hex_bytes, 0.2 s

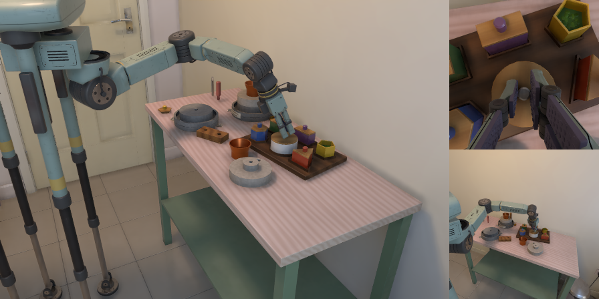R 201 557 1154, 42 90 13, 29 0 -96, 15. Base. Camera 650, 0 48 88, 100 0 0

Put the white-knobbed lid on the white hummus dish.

800800800800800800C47800800800
